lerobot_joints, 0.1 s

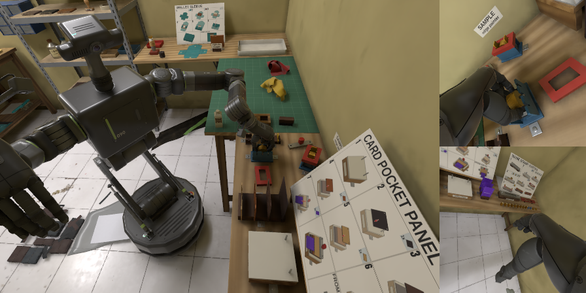R joints 122 54 -58 97 -95 113 -140, 455 -300 375, 0 0 -100, 100 0 0, 96, tips 15 -12 123, 21 106 124, 4 106 125, -13 107 122, -28 104 102. L joints 79 58 -67 112 46 -98 82, 524 327 49, -1 2 -100, -79 -61 0, 21, tips 15 -21 124, 15 -70 125, 7 -45 63, -10 -42 56, -22 -42 51. Torso joints 196. Base. Camera 854 -226 710, -51 49 -71, 73 67 -7
{"right_j1.pos": 122.4, "right_j2.pos": 54.0, "right_j3.pos": -57.7, "right_j4.pos": 96.7, "right_j5.pos": -95.2, "right_j6.pos": 112.6, "right_j7.pos": -140.3, "right_grip.pos": 100, "right_thumb_x.pos": 15.0, "right_thumb_y.pos": -12.0, "right_thumb_z.pos": 123.1, "right_index_x.pos": 21.1, "right_index_y.pos": 105.6, "right_index_z.pos": 124.2, "right_middle_x.pos": 4.0, "right_middle_y.pos": 106.3, "right_middle_z.pos": 125.3, "right_ring_x.pos": -12.5, "right_ring_y.pos": 106.7, "right_ring_z.pos": 121.6, "right_little_x.pos": -28.1, "right_little_y.pos": 104.4, "right_little_z.pos": 102.2, "left_j1.pos": 79.4, "left_j2.pos": 58.4, "left_j3.pos": -66.9, "left_j4.pos": 112.3, "left_j5.pos": 45.9, "left_j6.pos": -98.2, "left_j7.pos": 82.3, "left_grip.pos": 22, "left_thumb_x.pos": 14.7, "left_thumb_y.pos": -20.8, "left_thumb_z.pos": 124.3, "left_index_x.pos": 15.3, "left_index_y.pos": -69.9, "left_index_z.pos": 125.3, "left_middle_x.pos": 6.5, "left_middle_y.pos": -44.6, "left_middle_z.pos": 62.8, "left_ring_x.pos": -10.4, "left_ring_y.pos": -41.9, "left_ring_z.pos": 56.2, "left_little_x.pos": -22.2, "left_little_y.pos": -41.8, "left_little_z.pos": 51.2, "t1.pos": 195.6, "forward.pos": 0.0, "left.pos": 0.0, "turn_left.pos": 0.0}

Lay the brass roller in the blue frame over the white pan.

{"right_j1.pos": 122.5, "right_j2.pos": 53.9, "right_j3.pos": -57.7, "right_j4.pos": 96.7, "right_j5.pos": -95.2, "right_j6.pos": 112.6, "right_j7.pos": -140.3, "right_grip.pos": 100, "right_thumb_x.pos": 14.9, "right_thumb_y.pos": -12.0, "right_thumb_z.pos": 123.1, "right_index_x.pos": 21.1, "right_index_y.pos": 105.6, "right_index_z.pos": 124.3, "right_middle_x.pos": 3.9, "right_middle_y.pos": 106.3, "right_middle_z.pos": 125.3, "right_ring_x.pos": -12.6, "right_ring_y.pos": 106.7, "right_ring_z.pos": 121.6, "right_little_x.pos": -28.2, "right_little_y.pos": 104.3, "right_little_z.pos": 102.2, "left_j1.pos": 79.4, "left_j2.pos": 58.4, "left_j3.pos": -66.9, "left_j4.pos": 112.3, "left_j5.pos": 45.9, "left_j6.pos": -98.3, "left_j7.pos": 82.3, "left_grip.pos": 30, "left_thumb_x.pos": 15.2, "left_thumb_y.pos": -15.8, "left_thumb_z.pos": 124.3, "left_index_x.pos": 15.3, "left_index_y.pos": -77.4, "left_index_z.pos": 125.3, "left_middle_x.pos": 6.5, "left_middle_y.pos": -44.1, "left_middle_z.pos": 65.8, "left_ring_x.pos": -10.4, "left_ring_y.pos": -40.9, "left_ring_z.pos": 57.6, "left_little_x.pos": -22.0, "left_little_y.pos": -41.8, "left_little_z.pos": 52.7, "t1.pos": 195.5, "forward.pos": 0.0, "left.pos": -0.1, "turn_left.pos": 0.0}
